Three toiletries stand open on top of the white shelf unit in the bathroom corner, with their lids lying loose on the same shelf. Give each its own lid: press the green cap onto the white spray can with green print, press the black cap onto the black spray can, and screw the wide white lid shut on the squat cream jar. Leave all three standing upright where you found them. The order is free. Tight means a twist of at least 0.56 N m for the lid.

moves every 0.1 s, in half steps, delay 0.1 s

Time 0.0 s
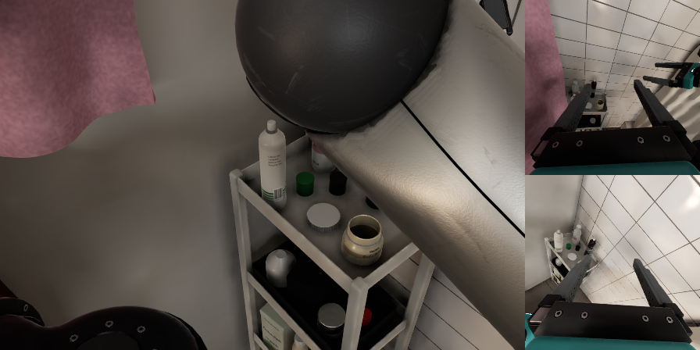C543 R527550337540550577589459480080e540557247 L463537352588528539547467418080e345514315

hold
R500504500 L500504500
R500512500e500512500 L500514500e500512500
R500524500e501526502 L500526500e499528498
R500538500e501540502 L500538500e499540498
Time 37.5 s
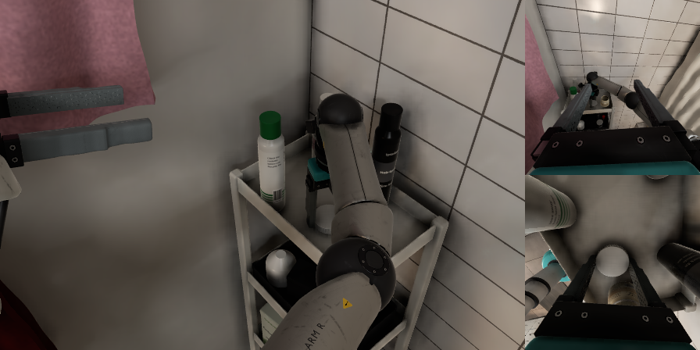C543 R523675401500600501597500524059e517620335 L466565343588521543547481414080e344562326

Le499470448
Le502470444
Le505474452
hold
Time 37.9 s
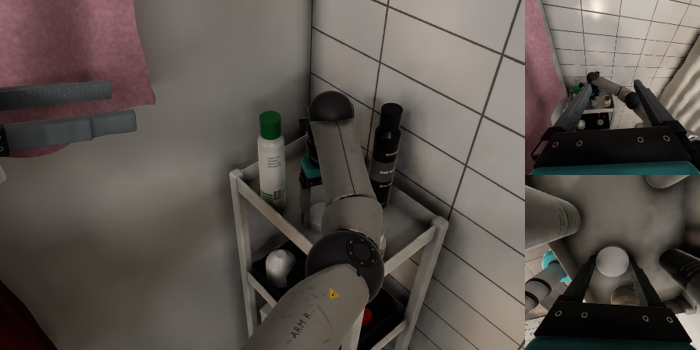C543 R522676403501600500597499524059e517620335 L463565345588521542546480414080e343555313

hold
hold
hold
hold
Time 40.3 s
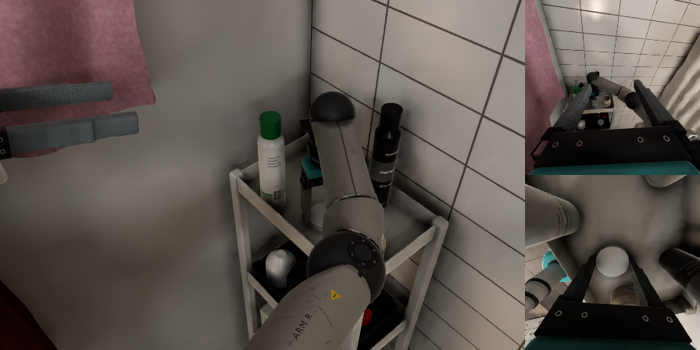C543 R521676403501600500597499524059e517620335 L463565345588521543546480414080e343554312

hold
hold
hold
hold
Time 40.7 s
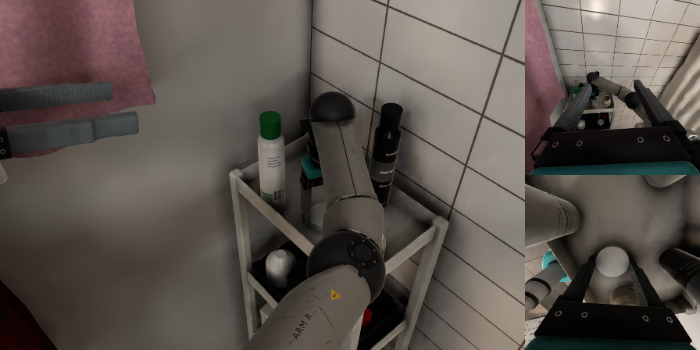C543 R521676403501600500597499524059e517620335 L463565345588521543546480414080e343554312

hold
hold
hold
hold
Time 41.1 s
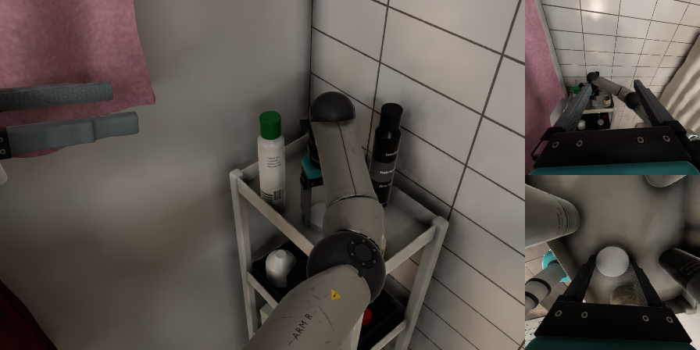C543 R521676403501600500597499524059e517620335 L463565345588521543546480414080e343554312

hold
hold
hold
hold
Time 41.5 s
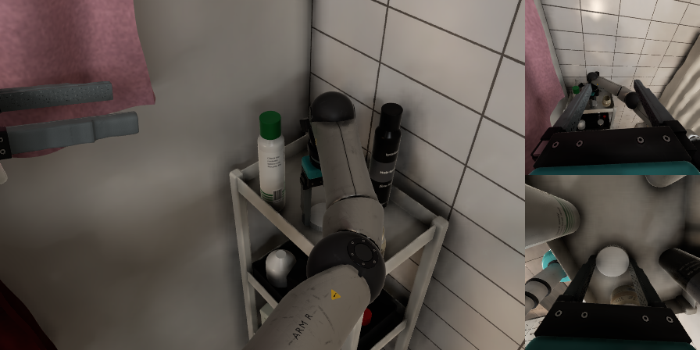C543 R521676403501600500597499524059e517620335 L463565345588521543546480414080e343554312

hold
hold
hold
hold
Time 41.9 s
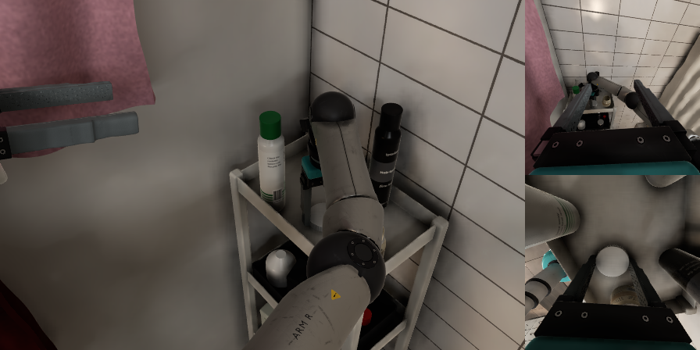C543 R521676403501600500597499524059e517620335 L463565345588521543546480414080e343554312

hold
hold
hold
hold
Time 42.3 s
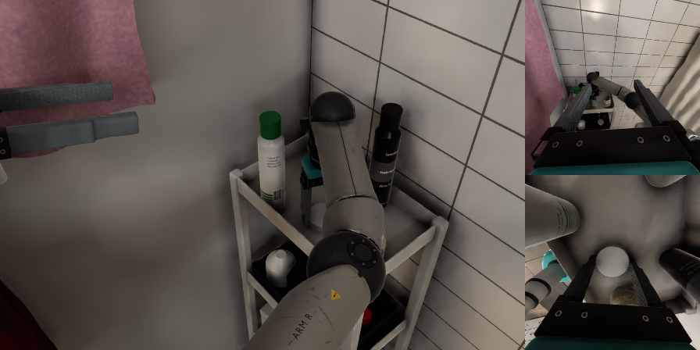C543 R521676403501600500597499524059e517620335 L463565345588521543546480414080e343554312

hold
hold
hold
hold
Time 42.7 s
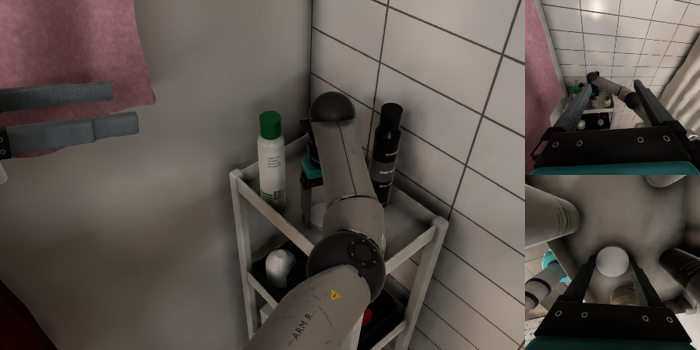C543 R521676403501600500597499524059e517620335 L463565345588521543546480414080e343554312

hold
hold
hold
hold
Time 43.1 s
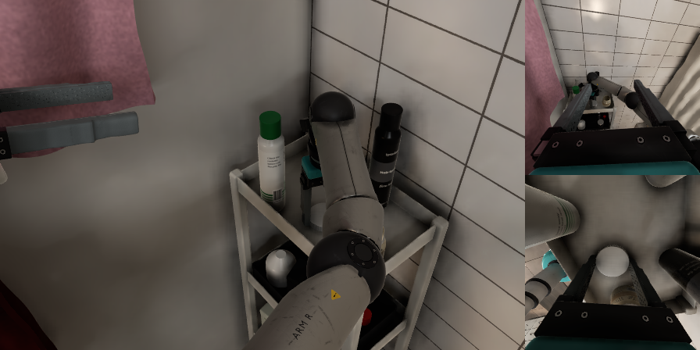C543 R521676403501600500597499524059e517620335 L463565345588521543546480414080e343554312

hold
hold
hold
E496488
E489462
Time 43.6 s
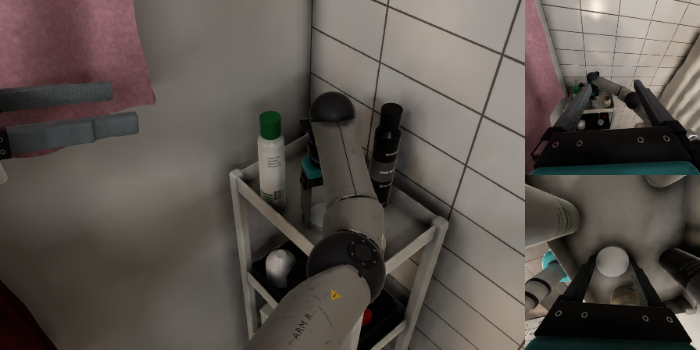C543 R521676403501600500597499524059e517620335 L463565345588521543546480414080e343554312

E479429
E472404
E470396
E474409
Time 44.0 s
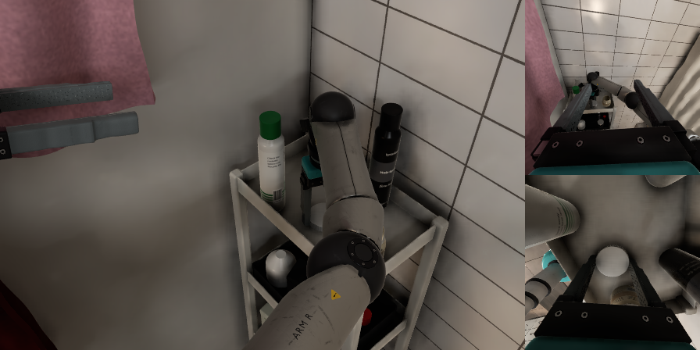C543 R521676403501600500597499524059e517620335 L463565345588521543546480414080e343554312

E483440
hold
hold
hold
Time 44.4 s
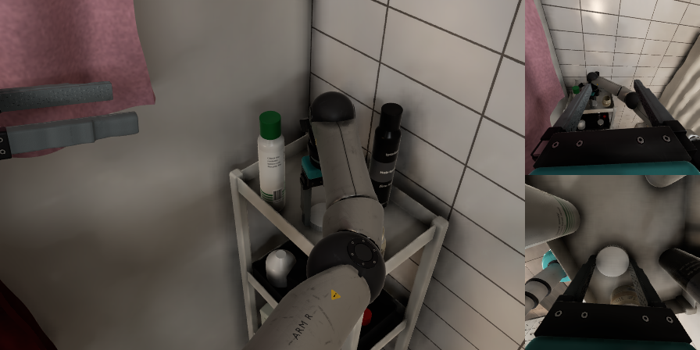C543 R521676403501600500597499524059e517620335 L463565345588521543546480414080e343554312

hold
hold
hold
R500478500500496500500
R500452500500490500500
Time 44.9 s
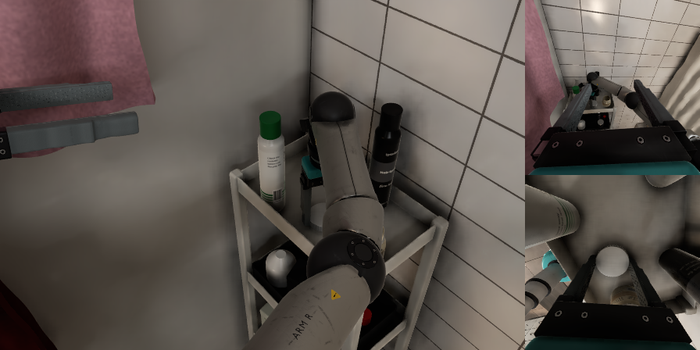C543 R521674403501600500597499525059e517619335 L463565345588521543546480414080e343554312

R503426496501482502500
R510418493499474503500
R518428488500468500500
R524448481500464500500
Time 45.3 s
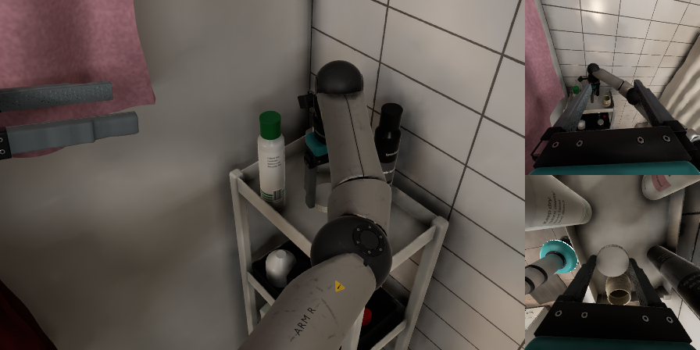C543 R523659402500600500591500541059e518612335 L463565345588521543546480414080e343554312

R527460479500464500500
R528462481500464500500
R528464481499464498500
R528464481499464498500
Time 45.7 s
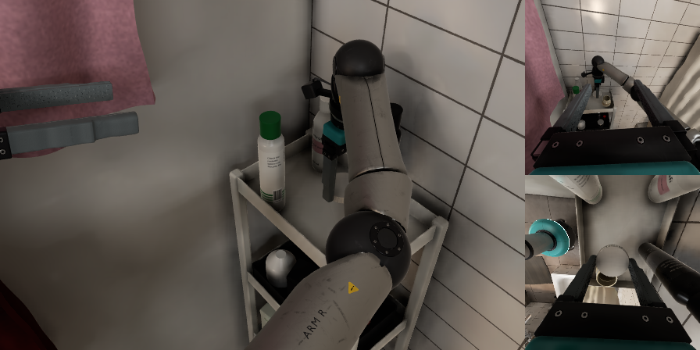C543 R528651398499600500579500562059e521609333 L463565345588521543546480414080e343554312

R527464479500464500500
R528462481500464500500
R528464481500464500500
R525468482500468500500
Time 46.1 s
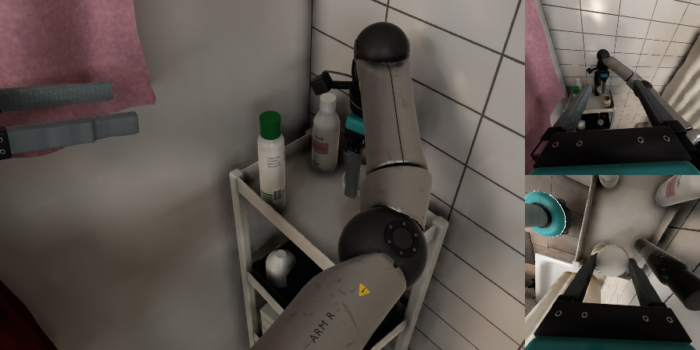C543 R535643393500600500559500581059e524604330 L463565345588521543546480414080e343554312

R519474485500476500500
R515482490500482500500
R506492494
hold
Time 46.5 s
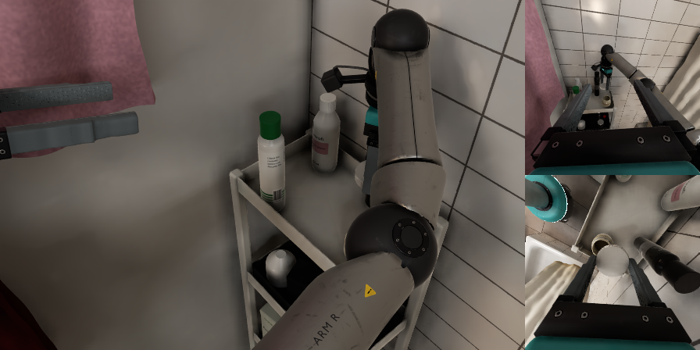C543 R538638390499600500545500589059e526601328 L463565345588521543546480414080e343554312

hold
hold
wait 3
L524510512498498508500e529488521
L545520521496496514500e553482540
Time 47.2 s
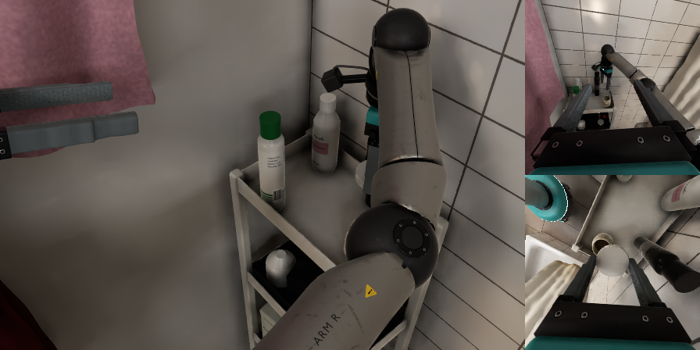C543 R538638390499600500545500589059e526601328 L463565345588521543547480414080e346553314

L539516518497498511500e543488534
L513506507
hold
hold
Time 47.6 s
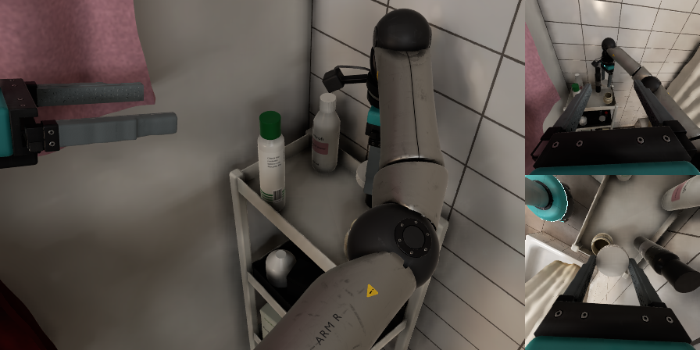C543 R538638391499600500545500589059e526601328 L470568348586528543549481415080e351552318

L526510523498492505500e535492522
L549520544498484513500e569488545
L560528557496480514500e588486546
R501500502 L552526556495478512500
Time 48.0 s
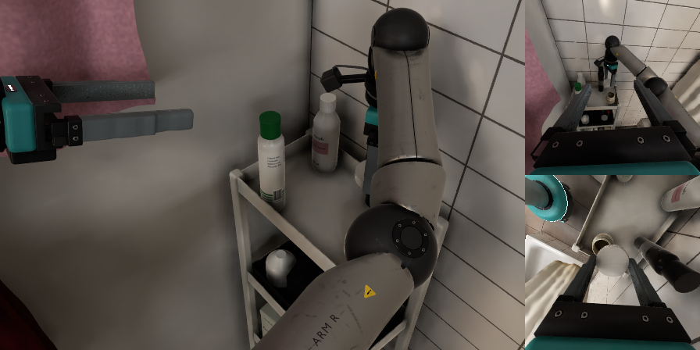C543 R538638390499600500545500589059e526601328 L474570353582532548555483418080e358550323

L529514534498486508500
L510504510
hold
hold
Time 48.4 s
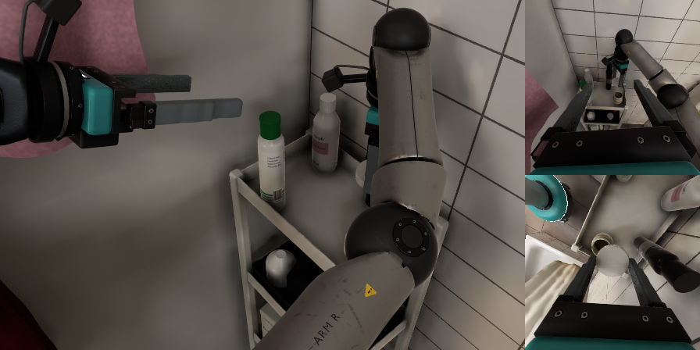C543 R538638391499600500545500589059e525601328 L482574360574538555564485424080e370548326

hold
hold
hold
hold
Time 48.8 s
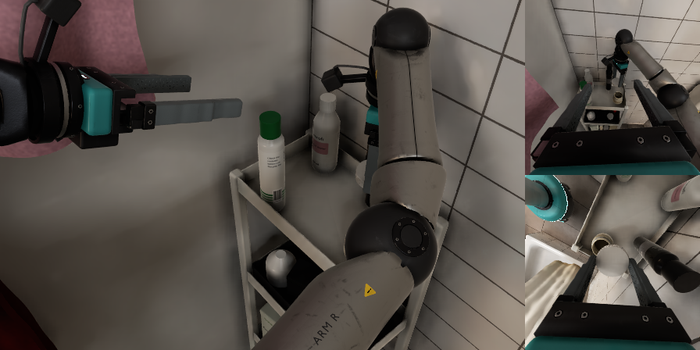C543 R538638391499600500545500589059e525601328 L482574360574538555564485424080e370548326

hold
hold
hold
hold
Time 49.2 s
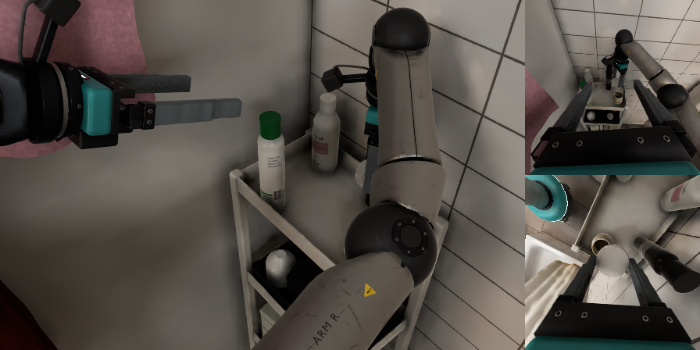C543 R538638391499600500545500589059e525601328 L482574360574538555564485424080e370548326

hold
hold
hold
hold
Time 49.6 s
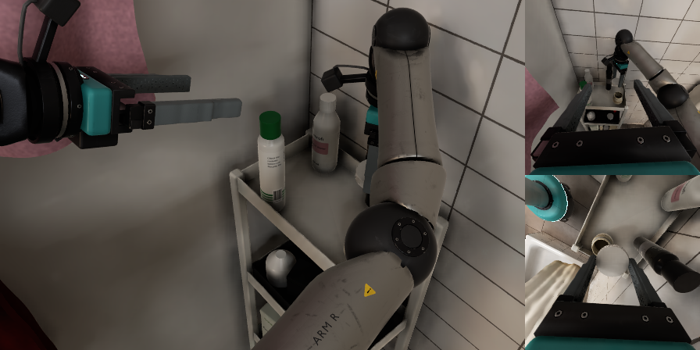C543 R538638391499600500545500589059e525601328 L482574360574538555564485424080e370548326

hold
hold
hold
hold
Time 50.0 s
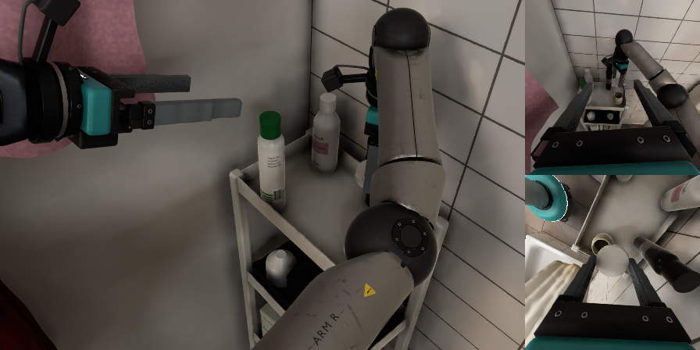C543 R538638391499600500545500589059e525601328 L482574360574538555564485424080e370548326

hold
hold
hold
hold
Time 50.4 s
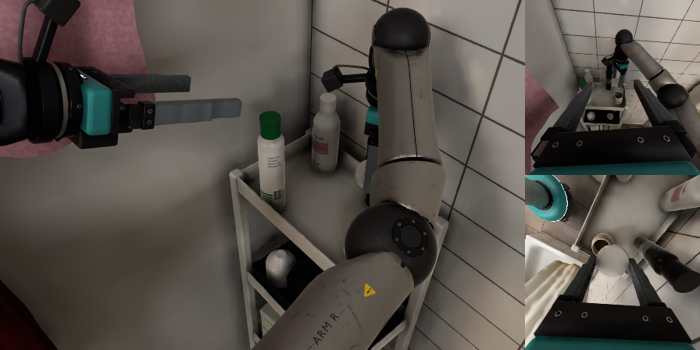C543 R538638391499600500545500589059e525601328 L482574360574538555564485424080e370548326

hold
hold
hold
hold
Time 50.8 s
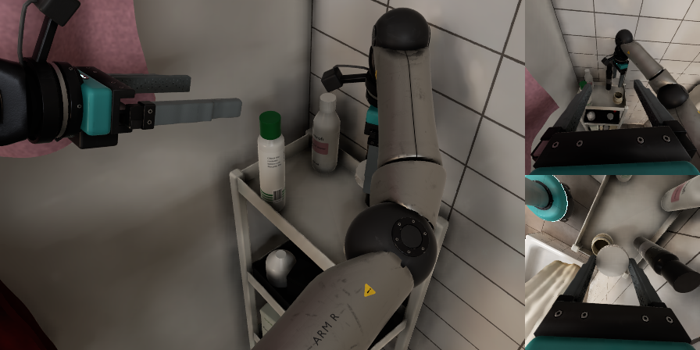C543 R538638391499600500545500589059e525601328 L482574360574538555564485424080e370548326

hold
hold
hold
hold
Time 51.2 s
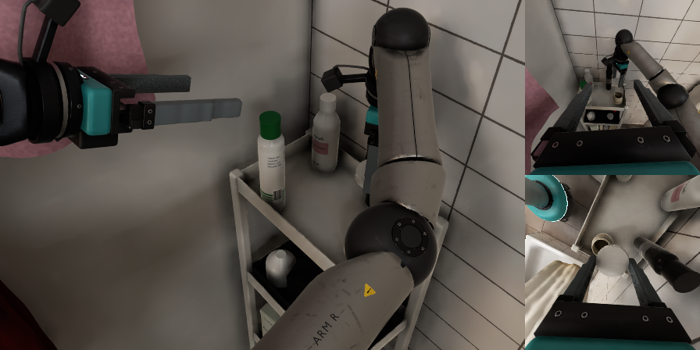C543 R538638391499600500545500589059e525601328 L482574360574538555564485424080e370548326

hold
hold
hold
hold
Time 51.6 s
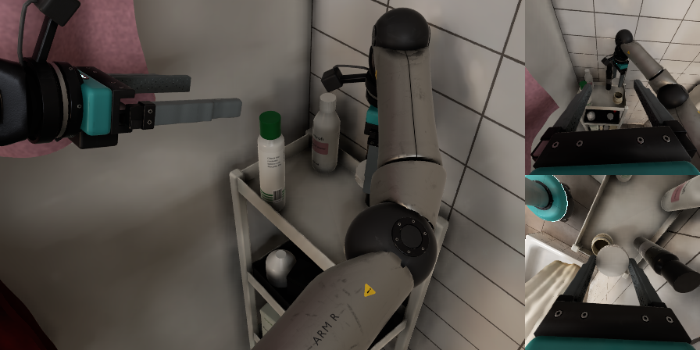C543 R538638391499600500545500589059e525601328 L482574360574538555564485424080e370548326

hold
hold
hold
hold
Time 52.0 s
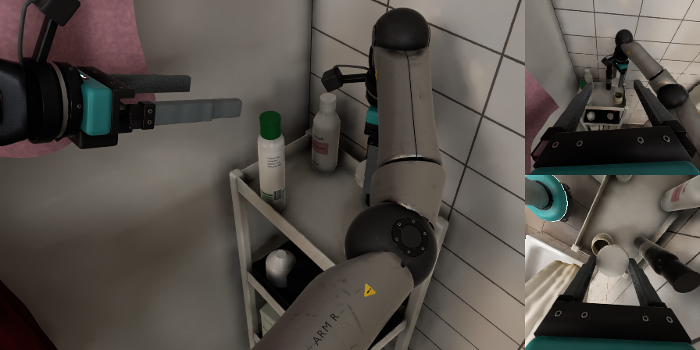C543 R538638391499600500545500589059e525601328 L482574360574538555564485424080e370548326

hold
hold
Le501492486
Le503482467
